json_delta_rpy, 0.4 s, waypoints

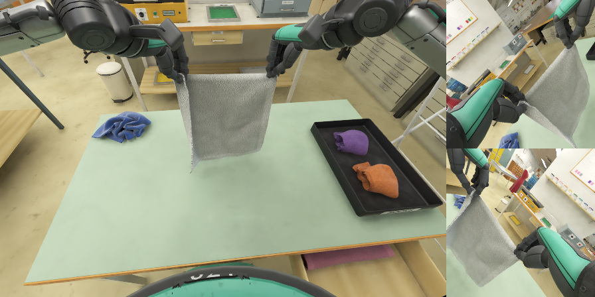R 503 -174 1142, 21 10 -97, 88 42 23, 0, tips 15 51 122, 22 53 126, 2 49 127, -12 47 121, -28 49 109. L 504 54 1142, 22 -10 -97, -88 41 -24, 0, tips 18 -45 122, 24 -57 126, 4 -54 124, -13 -52 123, -28 -52 109. Base. Head -6 49. Camera 99 -8 1378, 62 -7 -78, -10 -99 0

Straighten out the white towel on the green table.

{"right": {"position": {"x": 1.7, "y": 0.2, "z": 4.5}, "rotation": {"roll": 0.0, "pitch": 0.3, "yaw": -0.1}, "thumb": {"thumb_x": 5.5, "thumb_y": 30.9, "thumb_z": -20.4}, "index": {"index_x": -3.3, "index_y": -23.5, "index_z": -11.3}, "middle": {"middle_x": 3.3, "middle_y": -13.9, "middle_z": -8.2}, "little": {"little_x": 0.0, "little_y": -0.1, "little_z": 0.0}}, "left": {"position": {"x": 1.5, "y": 0.1, "z": 3.9}, "rotation": {"roll": -0.2, "pitch": -0.2, "yaw": 0.3}, "thumb": {"thumb_x": 2.6, "thumb_y": -31.1, "thumb_z": -18.3}, "index": {"index_x": -4.8, "index_y": 21.9, "index_z": -10.2}, "middle": {"middle_x": 0.3, "middle_y": 9.5, "middle_z": -5.0}, "ring": {"ring_x": 0.4, "ring_y": 1.7, "ring_z": -0.7}, "little": {"little_x": 0.1, "little_y": -0.9, "little_z": 0.0}}, "base": {"forward": 0.3, "left": -0.1, "turn_left": 0.0}, "head": {"pan": 0.0, "tilt": 0.1}}
